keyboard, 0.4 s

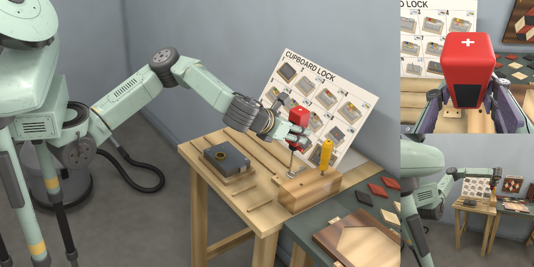R 269 689 982, 70 53 48, 57 -1 -82, 41. Base. Camera 932, 0 58 82, 100 0 0

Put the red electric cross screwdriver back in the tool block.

> d28 f14 s20 e2 x10
